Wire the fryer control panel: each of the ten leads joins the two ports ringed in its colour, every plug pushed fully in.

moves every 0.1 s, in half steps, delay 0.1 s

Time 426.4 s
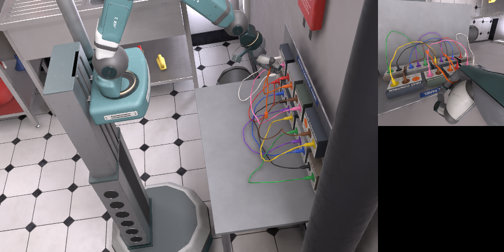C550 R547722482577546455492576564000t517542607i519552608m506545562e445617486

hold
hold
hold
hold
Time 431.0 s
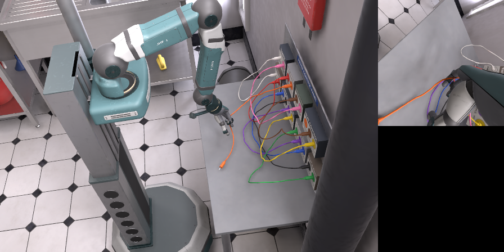C550 R502819503534580451530540587042t514509617i515589618m506544575e491676507

R494514512506510502500t501500500
Ri500499500
R498498502500500500500
hold
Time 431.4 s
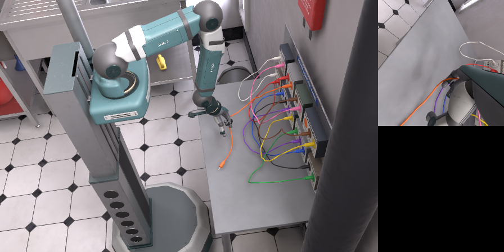C550 R500823506529583453537536586042t515508617i515586618m506544574e491680509

R500500500
hold
R488504498t500498504i500503505
R468510498502502500500
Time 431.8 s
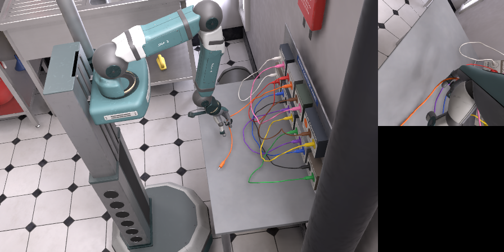C550 R500823506529584453537536586042t515508618i515586619m506544574e491680510

R452516496504504502500
R446518496t500498502
R452516496504506502500
R460512496508514502500t500499500
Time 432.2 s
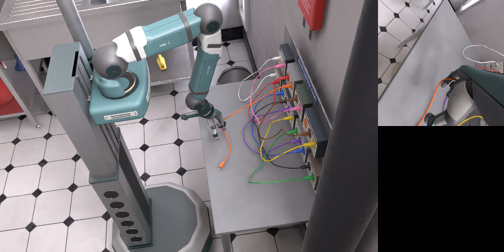C550 R491826506527585454538534586046t515506622i515589623m507544574e491685511

R470508498512520502500
R482504500514526502500
R490500500516530504500
R492500498516534504500t499500500
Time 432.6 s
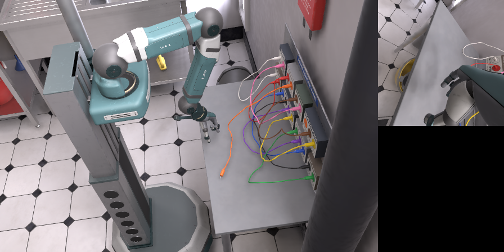C550 R484828505519589458550528582046t515505622i515589623m507544574e492689512

R492500498516534504500
R492498500516532504500
R492498500516532504500
R492498498516532502500
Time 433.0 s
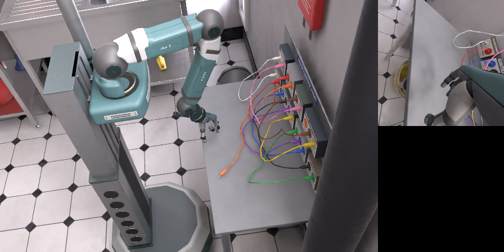C550 R482828506505594468570520568046t515505622i515589623m507544574e492689510

R496490490516532502500
R502478478512532502500
R508468466510532502500
R512462460508532502500
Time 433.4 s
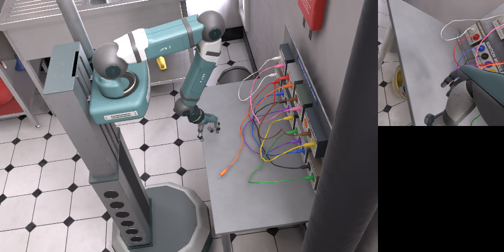C550 R481825503497597477585514551046t514505622i515589623m507544574e494686504

R510462462506528502500
R508468468504522502500
R506480478504516500500
R502492488
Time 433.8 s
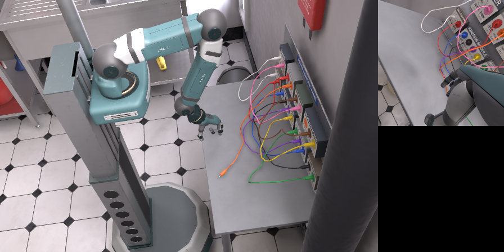C550 R483817496492598483593513534046t514505622i515589623m507544574e494679496

R500498496
hold
hold
R500506488504512498500t501505495i501490487
R502512476510526496500t501511487i501488485
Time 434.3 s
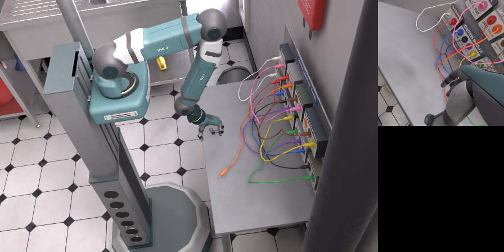C550 R483817495492598484594513531045t515506622i515588623m507544574e495680494

R502516466514538494500t501512485i501490487
R502518460516544494500t501509490i501491495
R502520458518546492500t501509496i501491499
R502522456518546492500t502512499i501493500
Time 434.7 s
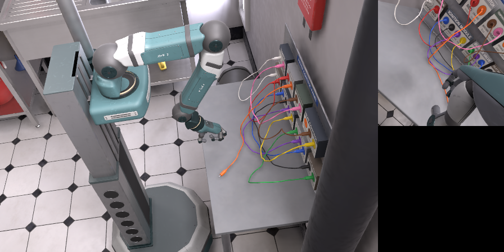C550 R483820489493600496599507508026t516518607i516574608m507544574e496685486

R502522454518546492500t500501499i500499499m500500499
R502522452516546490500t500498500i501496500m499500500
R502524452516544488500t500500501i500498500
R502524450516544488500t500499499i501496499m500500499
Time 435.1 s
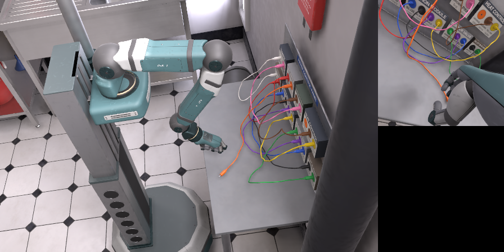C550 R484825479502599512595501470017t517523607i518566608m506544574e495696470

R502526448516544488500t500503499i500498500m501500500
R502526448516544488500t501505499
R502522454514536490500t501504501m500500501
R500518464510526492500t500501500
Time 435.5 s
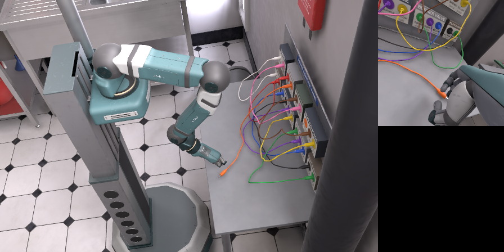C550 R485831469517596522580499440011t517528606i518564608m507544574e492705458

R500510478504514496500t500500499i501497499m500500499
Rt500502500i500499500m499500500
Rt500501500i500498500m500500499
R498500500500500500500t500501501i499501501m500500501
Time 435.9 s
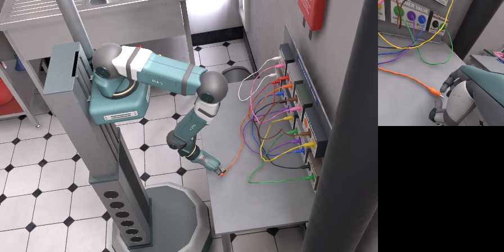C550 R486833465521595523574499433010t517529606i518563607m506544574e491706456

R502502500
R520508498
R536514498502498500500
R536520498
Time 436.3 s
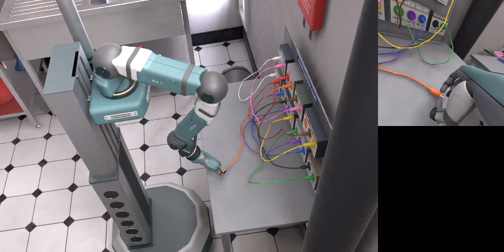C550 R488834465521595523575500433009t517530607i518564608m506544574e491706457

R526522498
R514522498
R506520498
R502520500
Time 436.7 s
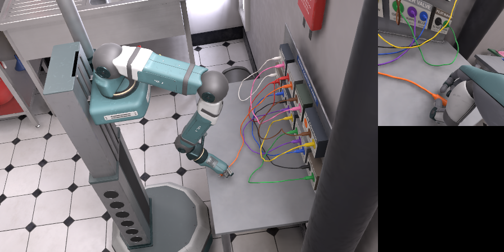C550 R493839465521595524575500434009t517530607i518564608m506544574e491709458

R500518500
R500510500
R498504500
Rt500505500i501495500
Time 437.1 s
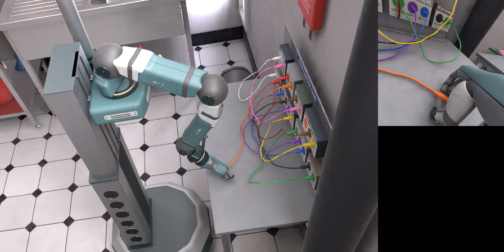C550 R493841465521595524575500434009t518530607i518564608m506544574e491711458

hold
Ri501495500
Ri501495500
Rt500498499i500498499
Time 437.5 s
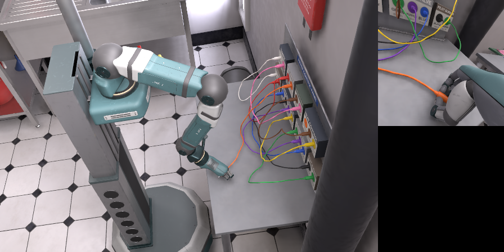C550 R493841465521595524575500434003t518534607i519559608m506544574e491711458

Rt500501498i500496497m500500498
Rt500505497i500494496m500500497
Rt500507497i501494497m500500497
Rt500507497i501494497m500500497
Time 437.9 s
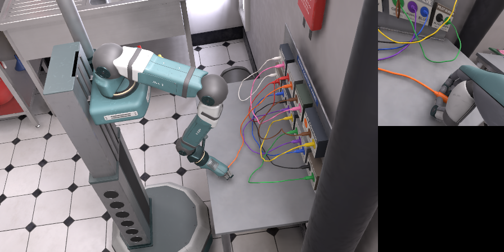C550 R493842465521595524575500434002t518533605i519557607m506544572e491711458

Rt500504499i501496499m500500497
Rt500502500i500497500m500500497
Rm500500497
Rt500503498i500496498m500500497
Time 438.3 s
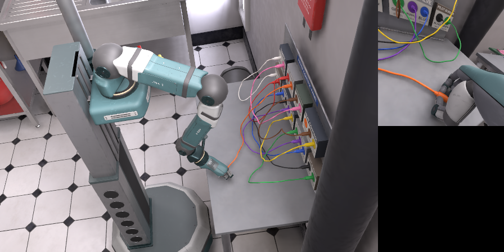C550 R493842465521595524575500434001t518534606i518557608m506544568e491711458

R502500500498498500500t500505497i501495497m500500497
R506496498492490502500i501494497m500500497
R512490496486480506500i501495498
R514492494480472510500t501502499i501497499m500501498
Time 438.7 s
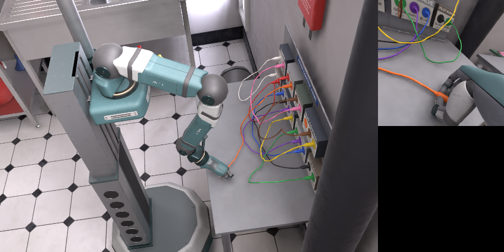C550 R494841464520595522577499436001t518534606i518557608m507544565e491711458

R516496494476468510500m500501499
R516498494474464510500m500501500
R516498492474464510500t500502499m500500501
R516498492474464510500
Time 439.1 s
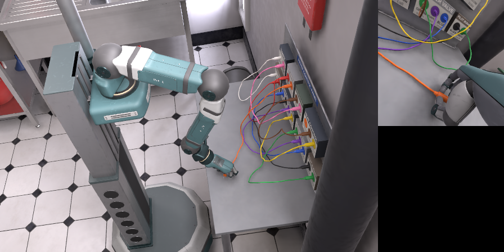C550 R497840462508600506592495460002t518534606i519557608m506545563e492705459

R516498494474464510500
R518500494476464508500
R516502496476466508500
R512504496482472508500
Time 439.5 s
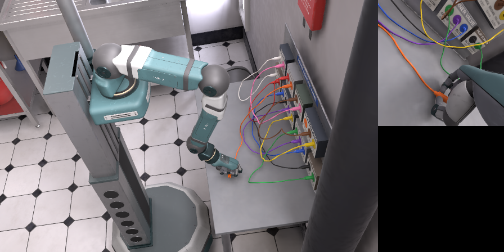C550 R500840460502599490599497483002t518534606i519557608m506545564e493703460

R508508496486482506500t500502499
R504508498492490502500t500501500i500499500
Rt500499500i500501500
Rt500496501i500504500
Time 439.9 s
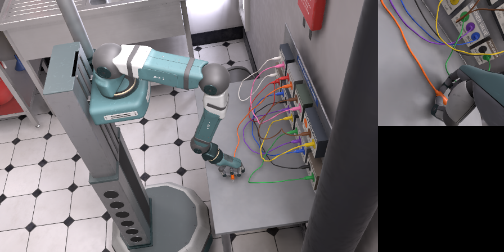C550 R502841459500598479600500499002t518534606i519557608m506545564e493703461

Rt500495500i500505500
hold
Ri499504501
Rt500501500
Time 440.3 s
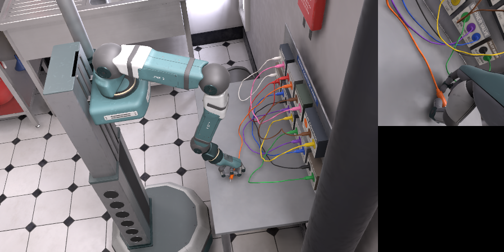C550 R502841459500598479600500500008t518529606i519561607m506545564e493703461

Rt499505500i499497501m500499510
Rt500505500
Rt500505500i500496501
Rt500500499i500499500
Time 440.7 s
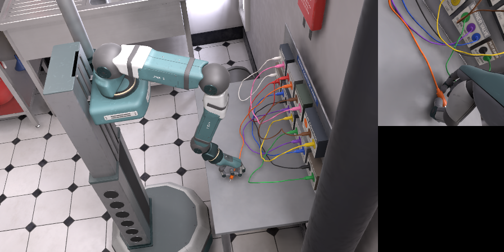C550 R502841459500598479600500500004t518532607i518559608m507543573e493703461

Rt500502498i500497498m500500499
Rt501505497i501495497m500500497
Rt501507497i501494497
Rt501507498i501494498m500500497
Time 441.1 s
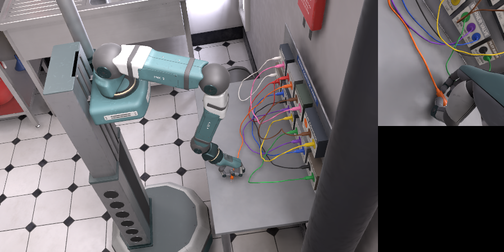C550 R502841459500598479600500499002t518534605i519558606m507544572e493703461

Ri501494498m500500497
Rt501504498i501496499m500500497
Rt501505498m500500497
R500496500t501506497i501494497m500500497
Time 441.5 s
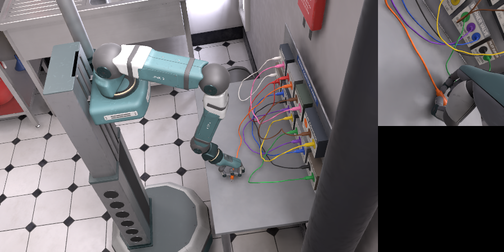C550 R502841459500598479600500499001t518534606i519558607m507544568e493703461

R502468506500496502500m500500497
R508436512496490504500i501494498m500500497
R524414512492480508500t500504499i500496499
R540404512486468514500t500503499i500497499m500501498
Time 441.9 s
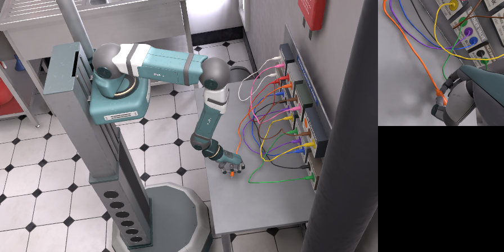C550 R503832461499597477600502505001t518534606i519557607m507544564e494690463

R554400510482460520500t501504498i501496498
R562400510480454522500t501505498i501495498
R564400510480452522500t501506497i501494497
R564402510480450522500t501505498i501495498
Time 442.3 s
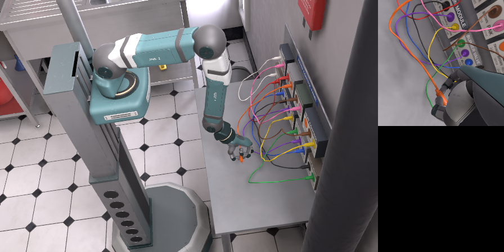C550 R513813462495593465594516530002t518534606i519558608m507545563e491670468

R564404510480450522500t501506497i501494497
R564406510482450522500t501507497
R564410510484450520500i501493496
R564416510484450520500
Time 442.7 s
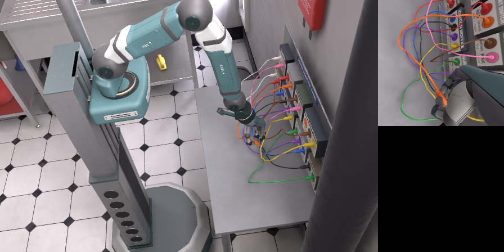C550 R529789463498585448569539561002t518534606i518557607m507545563e482647475

R564422510486450520500t501508496
R564430510486448520500
R564446512488448520500
R564466512490448520500
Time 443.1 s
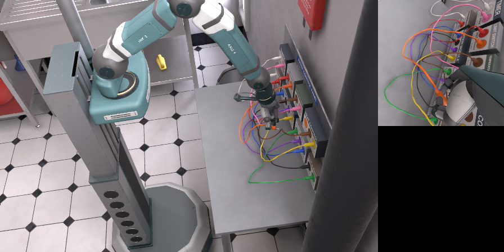C550 R543772465508579440535554576001t517534606i519557607m507545563e480644479

R564496512490448520500
R562522512492452518500
R550544510496468512500
R534552506498482504500
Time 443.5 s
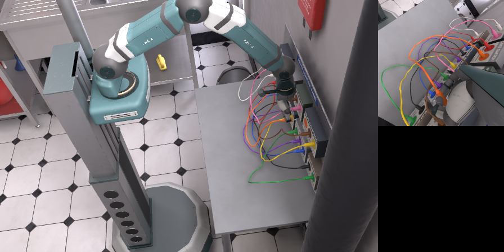C550 R556771468519577440500561579001t517534606i519557607m507545563e485652480

R516534502
R504510500500498500500t501507497i501494497
Rt501506498
Rt501503499i501497499
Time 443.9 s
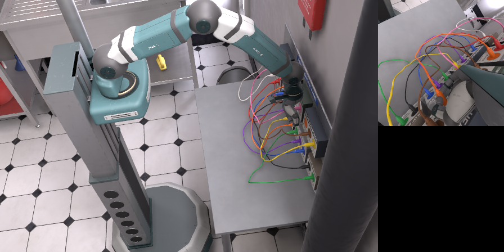C550 R561779469522577441492562578001t517534606i519557607m507545563e489661481

hold
Rm500500501
hold
hold
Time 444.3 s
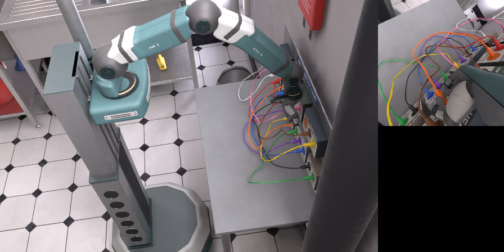C550 R561779469522577440493562578002t518534606i519557608m507545563e489661481

hold
hold
R502500500500496502500
R506500502500490506500
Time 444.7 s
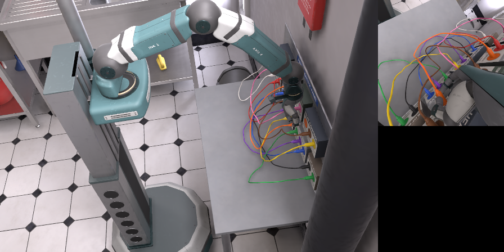C550 R561779469522577440493562578002t518534606i519557608m507545564e489661481

R508502502498486508500
R510502502498484508500
R510500502500486508500
R510500502500492506500
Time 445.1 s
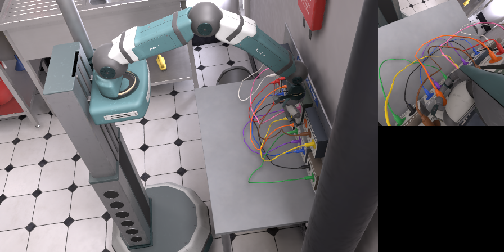C550 R563779469523578442482562576002t518534606i519557608m507545564e491664481

R510500500
R508500500
R506500500500498496500
R504498500498490488500
